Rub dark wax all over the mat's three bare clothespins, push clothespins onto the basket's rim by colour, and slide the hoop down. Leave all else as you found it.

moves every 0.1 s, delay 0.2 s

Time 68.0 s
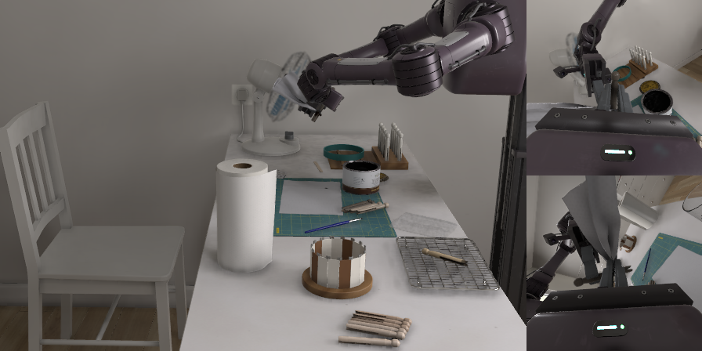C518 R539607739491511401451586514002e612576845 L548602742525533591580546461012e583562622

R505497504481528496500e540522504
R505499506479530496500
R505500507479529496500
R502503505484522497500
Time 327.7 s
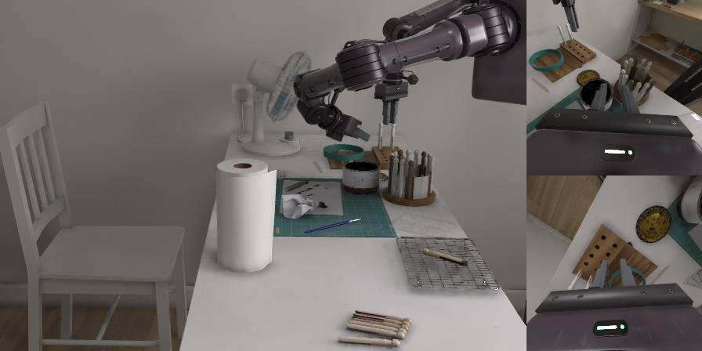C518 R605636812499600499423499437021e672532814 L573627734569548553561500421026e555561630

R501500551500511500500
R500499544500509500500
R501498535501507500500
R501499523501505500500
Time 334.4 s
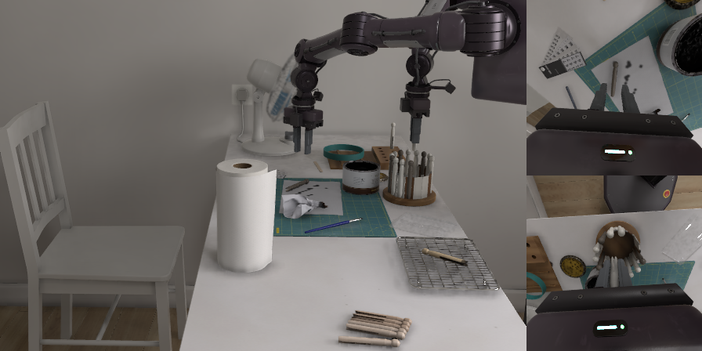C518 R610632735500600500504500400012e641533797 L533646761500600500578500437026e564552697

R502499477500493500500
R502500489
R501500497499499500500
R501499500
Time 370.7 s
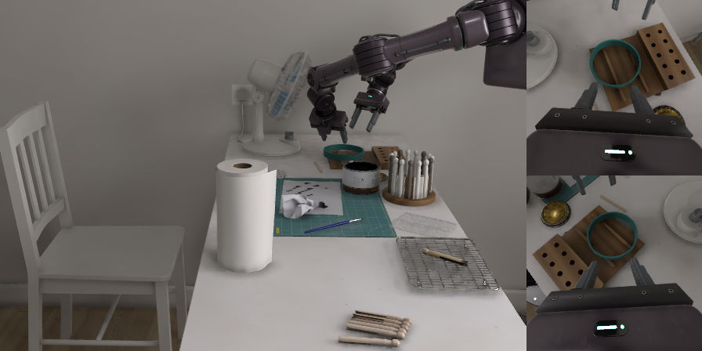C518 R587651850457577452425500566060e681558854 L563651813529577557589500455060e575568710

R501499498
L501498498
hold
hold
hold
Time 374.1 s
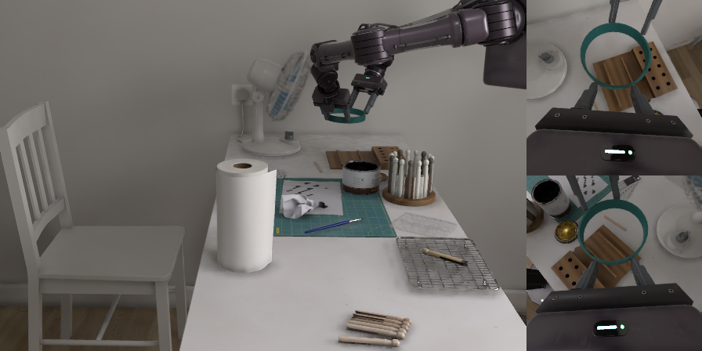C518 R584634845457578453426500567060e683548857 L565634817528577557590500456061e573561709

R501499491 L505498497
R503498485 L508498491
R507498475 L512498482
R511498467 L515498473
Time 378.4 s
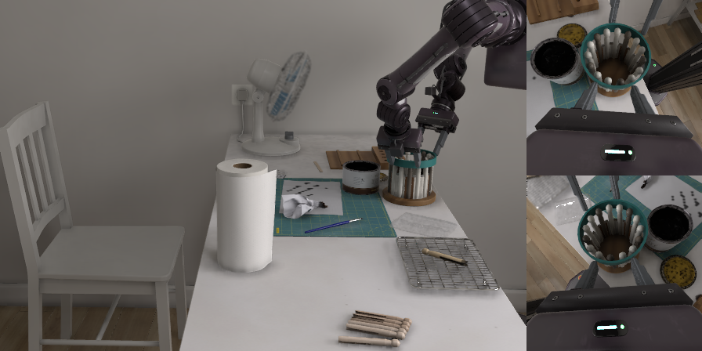C518 R620643747459577451426503567060e676567849 L601643719529578555590497456061e611537633

R500525497 L504525503
R500526497 L504525503
R501525497 L504525503
R500523498 L504523504
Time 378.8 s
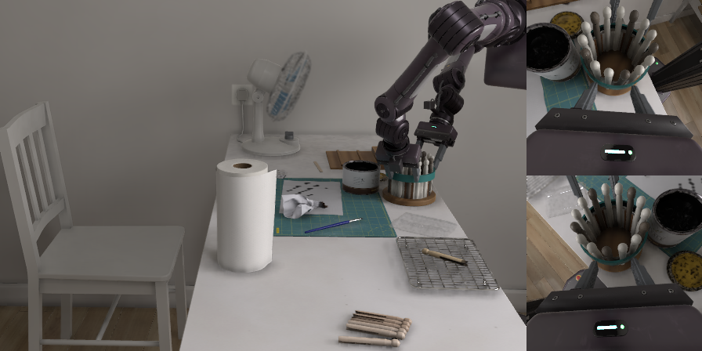C518 R619654747459577451426503567060e676572847 L601654719530578555590497456061e605542636

R500518498e497508494 L504519503
R500513497 L504514503
R500508497 L504508503
R501504498 L503504502
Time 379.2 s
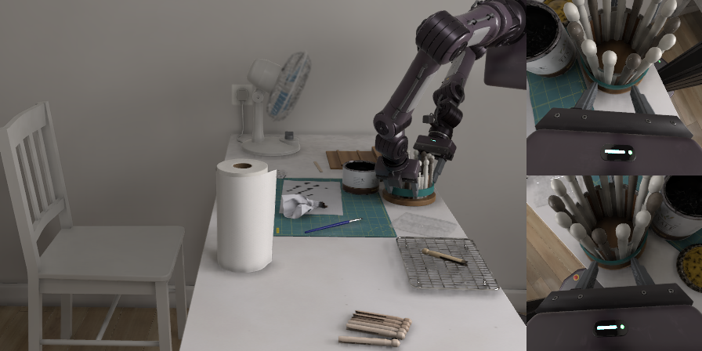C518 R619664747459577451426503567060e677577845 L600664719529578555590497456061e600547639

R503501502 L500501499
R506499507 L497499493
R511497514 L492497486
R514494518 L490493482
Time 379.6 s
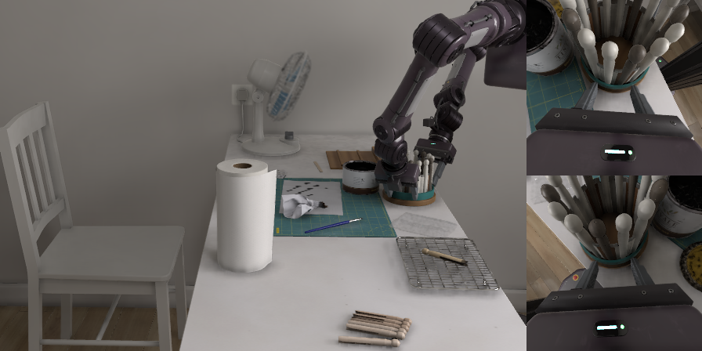C518 R620666748459577451426503567060e677578844 L600666719530578555590497456060e598549641

R515485515 L492484483
R514474511e510480514 L496473484
R514463509 L498462485
R515456509 L499456484e531479485
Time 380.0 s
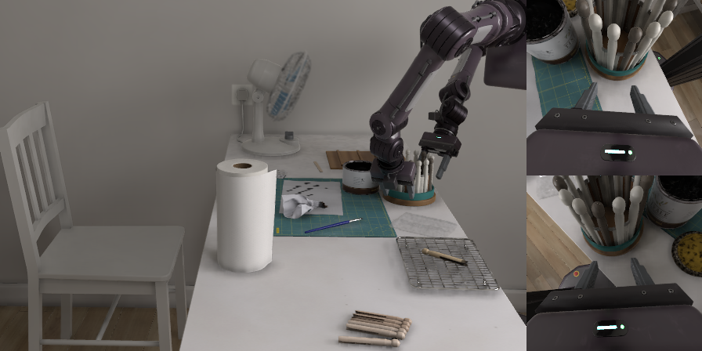C518 R626661754459576451426503567060e684575850 L596660711530578556589497455060e602545638

R514458508 L499458485
R511466506 L500465488
R508478504 L500478493
R504488502 L500489497
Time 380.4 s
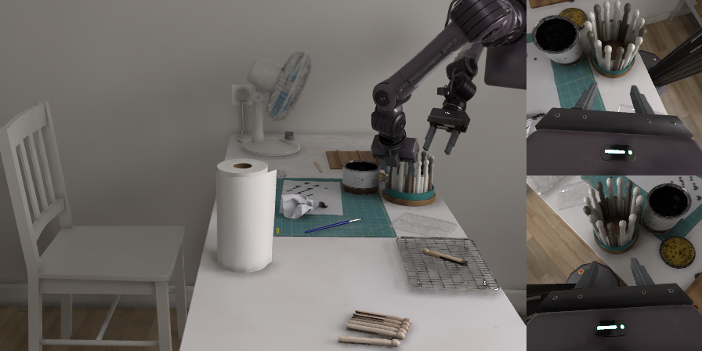C518 R631643758458576451426503567060e690564857 L595643705529578556590498456060e615535631

L500495499
R501499500
L502499500
hold
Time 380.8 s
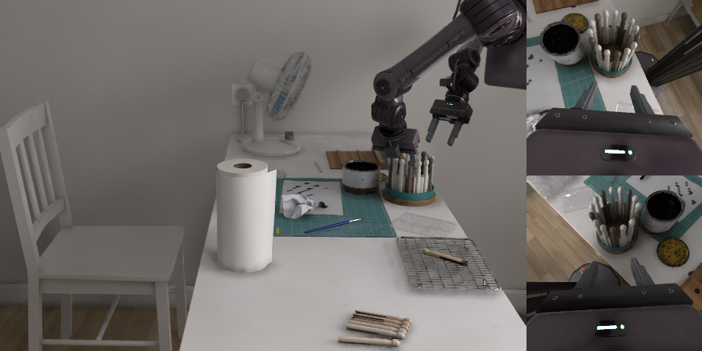C518 R633638759459577451426503567060e692560859 L595638703530578555590497456060e619532630

hold
hold
L501500501
R501500501
hold
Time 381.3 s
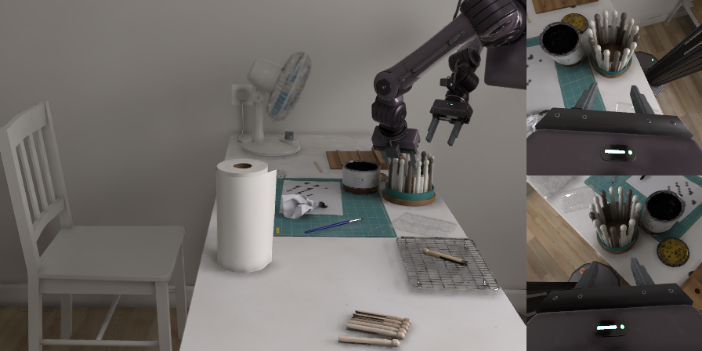C518 R633638759459576451426503567060e692560859 L595638703530578555590497455060e619531630

hold
hold
L504493509500500500461
L507487519
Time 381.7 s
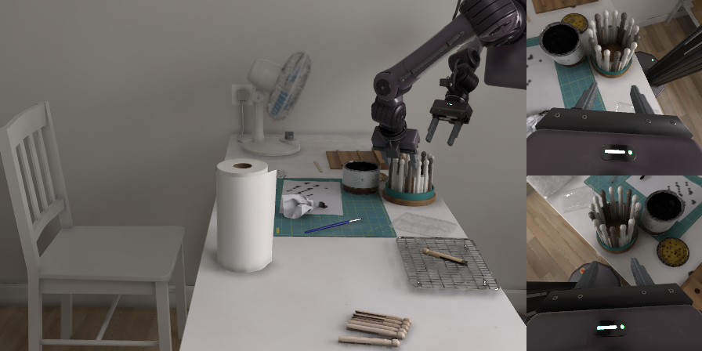C518 R633638759459576451426503567060e693560859 L595638703530578555589497455060e619532630

L510484526499503503500
L511485531498507507500
L510492532496513513500
L510499530494520518500
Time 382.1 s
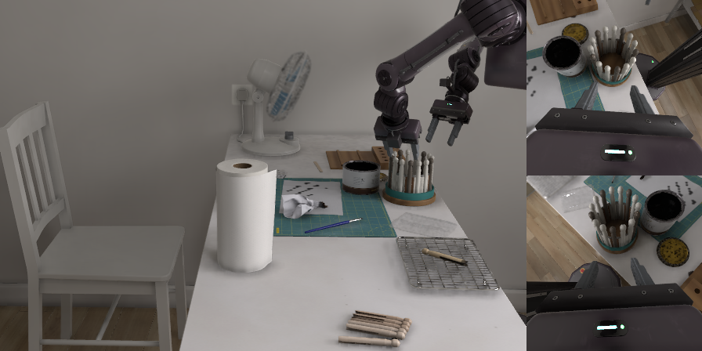C518 R633638759459577451426503567060e693560859 L598633712529579554588500453052e620532630

L511502533492527521500
L512503536489531522500
L512502536489530520500
L510501533489528517500
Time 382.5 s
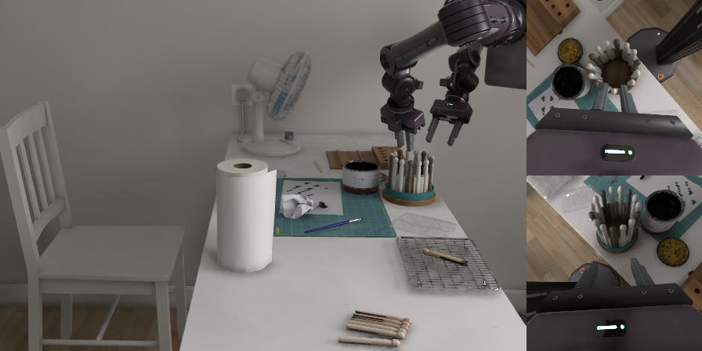C518 R633638759459577451426503567060e693560859 L601632725522589539570514429021e609538634

L509501529489526514500e447534568
L509500526490524511500e457521571
L508499523490522509500e465502572
L508500518491518507500e474487565
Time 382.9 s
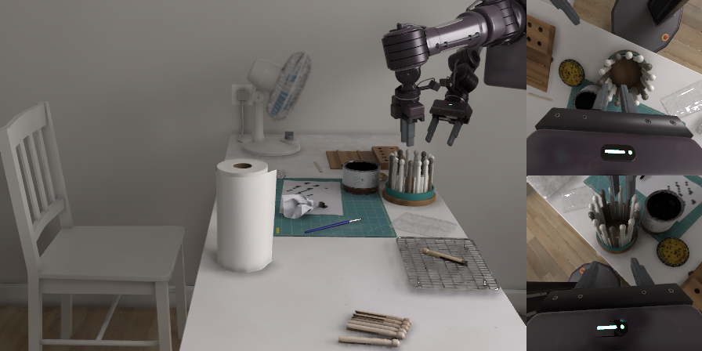C518 R632638759459577451426503567060e693560859 L605634739509598516528513405021e584555658

L505500514493513505500e484482552
L504500508496508503500e492486532
Le497490512
L501499499
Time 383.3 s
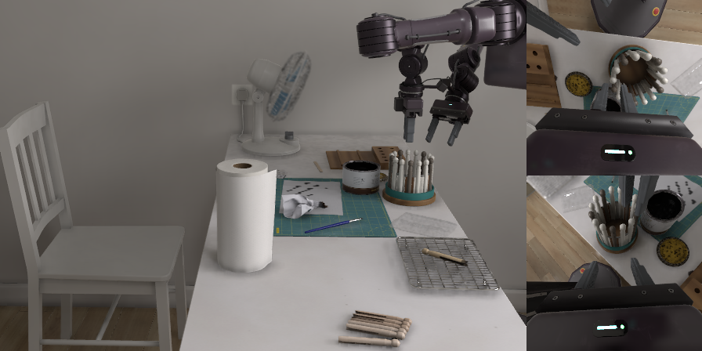C518 R633638759459576451426503567060e693560859 L608634749500600501498501400021e572552685

hold
hold
hold
L501507500e500499503
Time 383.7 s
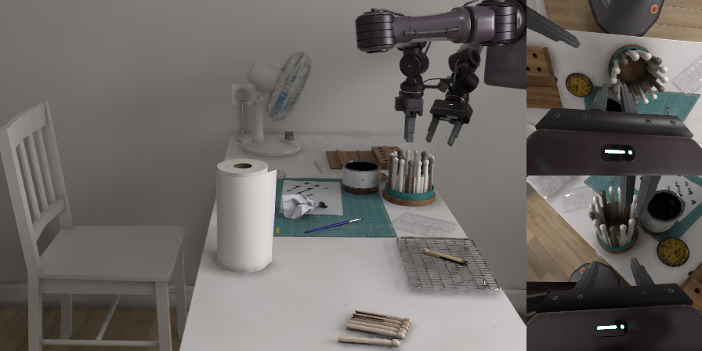C518 R633638759459576451426503567060e693560859 L608634748500600500497500400021e571550688

Re498497500 L502516500e499497506
L501522500e499496508
L501527500500500500500e499502508
L501533500e500512508
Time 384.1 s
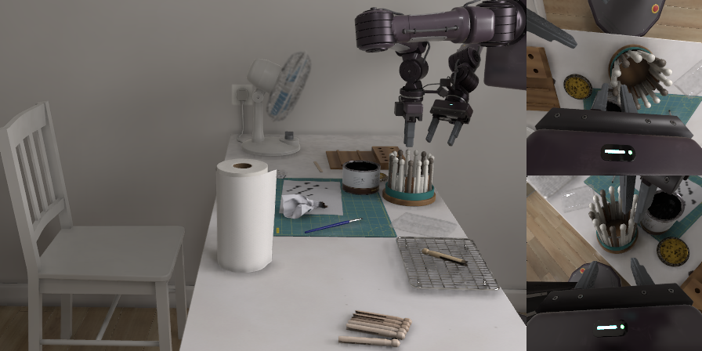C518 R633638759459576451426503567060e692560859 L608638749500600500497500400021e571549689

L501536499
L501533499
L501527499
L501519500e502513501
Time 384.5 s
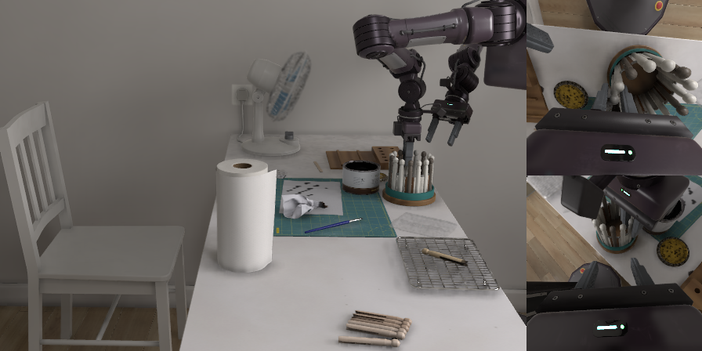C518 R633638759459576451426503567060e692559859 L608654749500600500497500400021e571553692

L501512500e502510500
Le501505499
L501500500
hold
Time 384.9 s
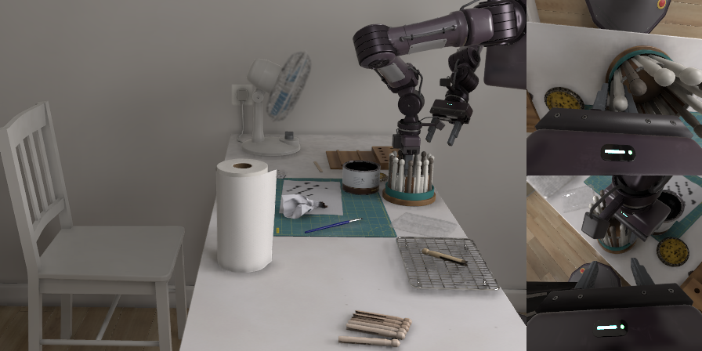C518 R633638759459576451426503567060e692559859 L608661749500600500497500400021e572559693

L501499500500500500479
hold
hold
hold
hold
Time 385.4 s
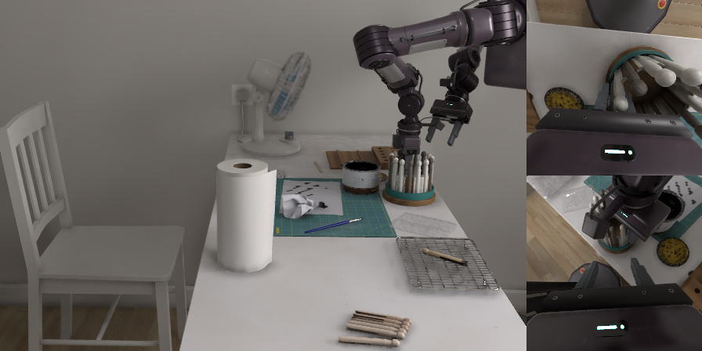C518 R633638759459576451426503567060e692559859 L608661749500600500497500400013e572559693

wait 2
L501497500
L501494500
L501489500
L501483499
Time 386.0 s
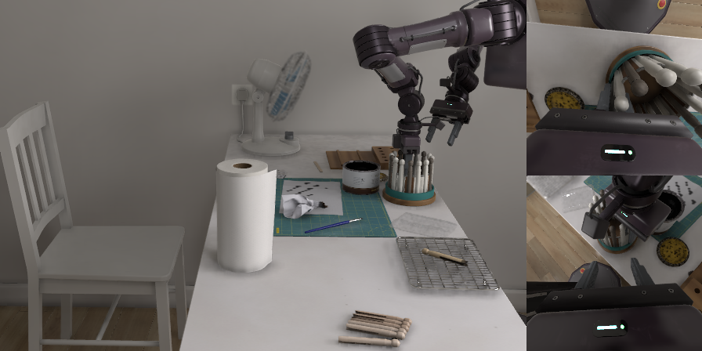C518 R633638759459576451426503567060e692559859 L608661749500600500497500400012e572559693

L501476499
L501469499
L501463500e497477500
L501460500e498469504
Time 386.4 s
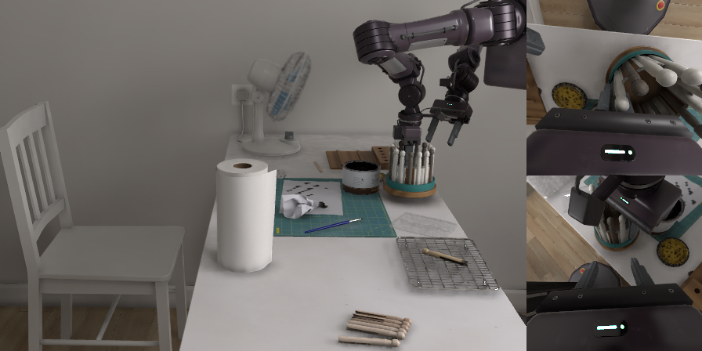C518 R633638759459576451426503567060e692559859 L608654749500600501497501400012e572556691

Re500500500 L501462500e499464505
L501467499e501469504
L501476499e501480500
L501485499e502487503
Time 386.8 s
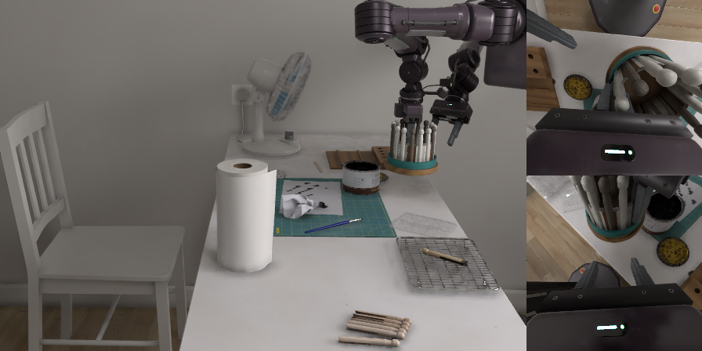C518 R633638759459576451426503567060e692559859 L608637749500600501497501400012e571544691

L501492499e501492503
Le500496502
L500498500499500500500
hold
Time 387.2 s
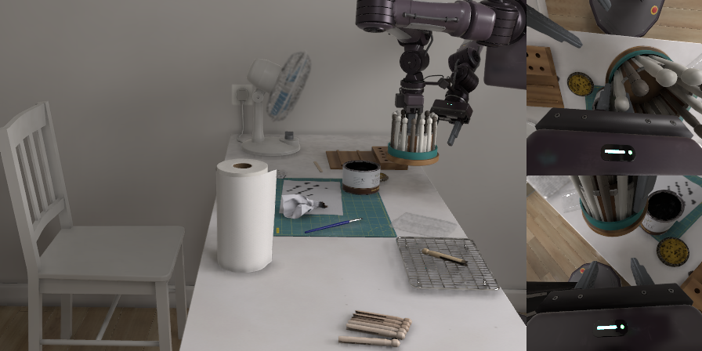C518 R633638759459576451426503567060e692559859 L608631749500600501497501400012e571537690

hold
hold
L500499495
L497499490499499500500
L491498480498498500500
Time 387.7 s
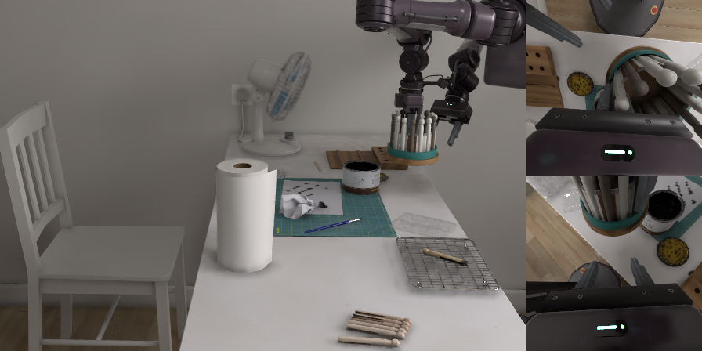C518 R633638759459576451426503567060e692559859 L608631749500600501497501400012e571537690

L487498472499498500500
L484499465499497500500
L482499460499497500500
L481499459499497500500
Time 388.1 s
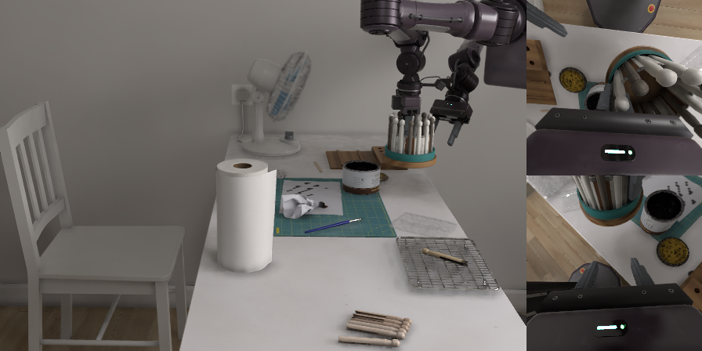C518 R633638759459576450426503567060e692559859 L604631741500600500499500400012e573538679

L481499460499496501500
L481499460498496501500
L481499460498497500500
L481499461499497500500
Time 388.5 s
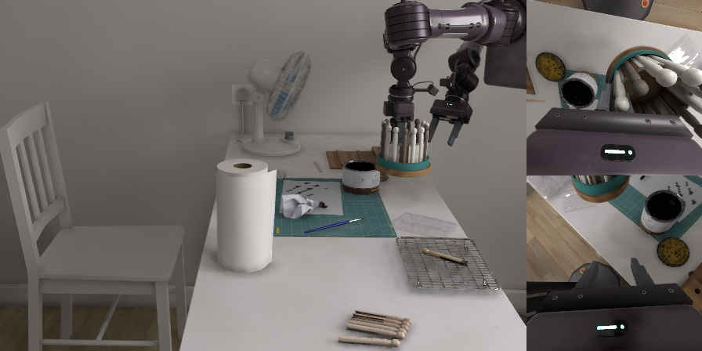C518 R633638759459577451426503567060e692559859 L595632723500600501505501400012e586543654

L482499461499496500500
L482499460499496500500
Re499500500 L481499460499497500500e532498481
L481499460499497500500e526490485
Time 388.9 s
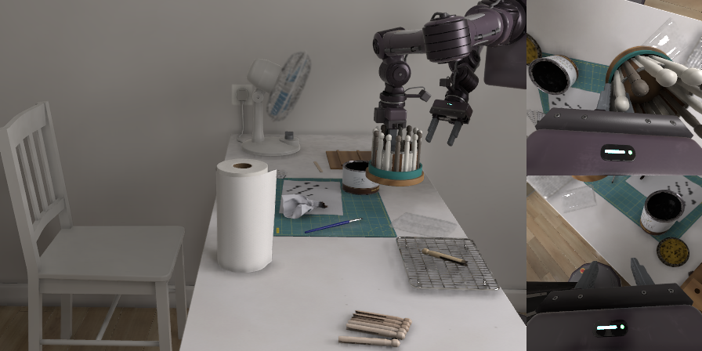C518 R633638759459577451426503567060e692559859 L586632706500600501510501400012e604548637

Re499499500 L481498460498497500500e521484490
L481498461498497501500e516481493
Re498499499 L482499460498496500500e512479496
L481498460499496500500e507480499
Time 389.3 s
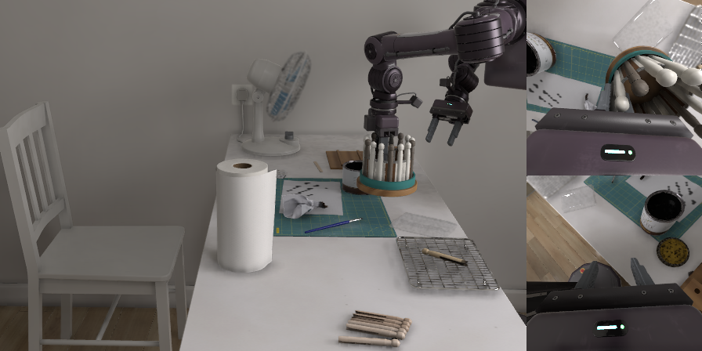C518 R633638759459577451426503567060e692559859 L577633688500600501514501401012e617545629

L481498461499497500500e507487498
L481498461498497501500
L481499460498497500500
L481498460499496500500
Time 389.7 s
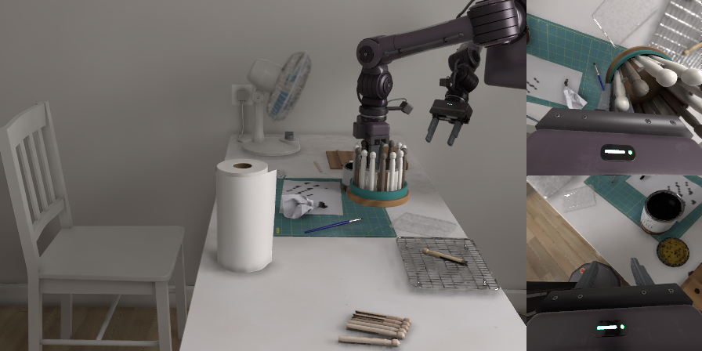C518 R633638759459577451426503567060e692559859 L568633670500600501520501402012e623537628

L482498460499496500500
L482499460498497500500
L481499461499497500500e490503503
L481498461499496500500e489505503
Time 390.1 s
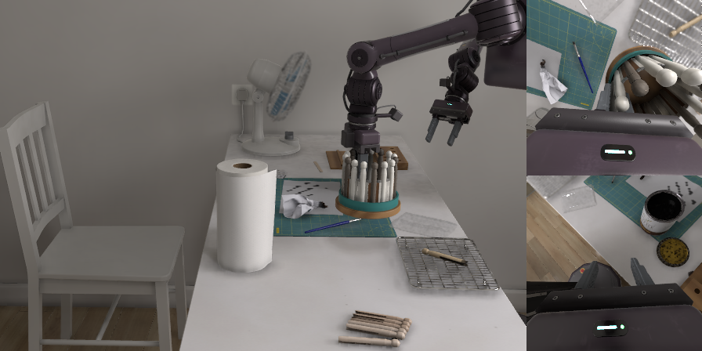C518 R633638759459577451426503567060e692559859 L560634654500600501524501403012e623536628

L482498461498497501500e485505505
L482498460498497501500e484503506
L482498461499497500500e480506508
L482498461499497500500
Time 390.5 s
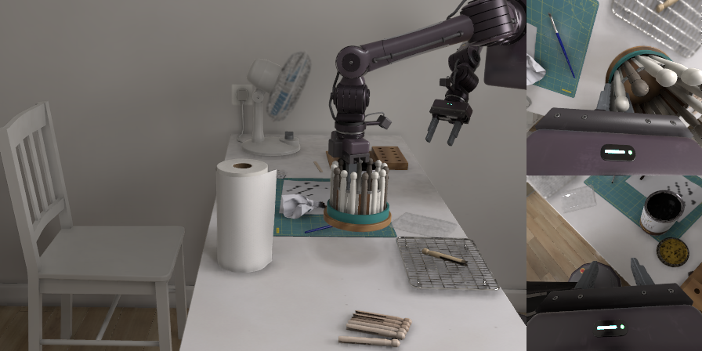C518 R632638759459577451426503567060e692559859 L550634634500600500529500404012e619537629

L483498463498497500500
L486498469498497500500
L490497477499497500500
L495497485
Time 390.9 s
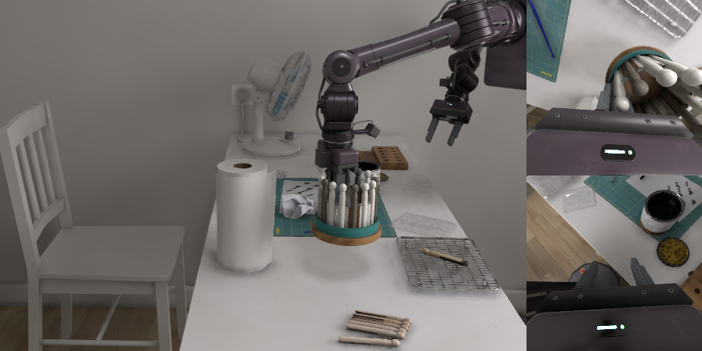C518 R633638759459577451426503567060e692559859 L541635617500600501534501406012e609540633

L499497493
hold
hold
hold
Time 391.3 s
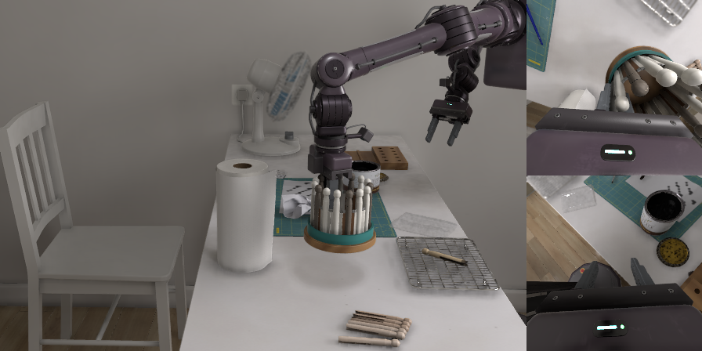C518 R632638759459577451426503567060e692559859 L537635610500600501536501407012e603543637

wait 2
L502507500
L502517500
L502521500
L502520500
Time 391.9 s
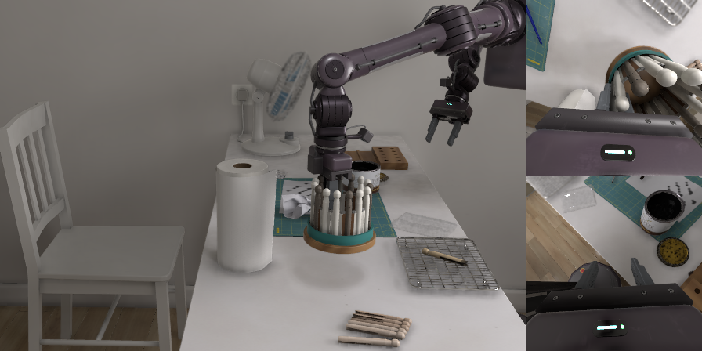C518 R633638759459577451426503567060e692559859 L537635610500600501536501407012e603543637

L503524500
L503528500
L502527500
L501524500
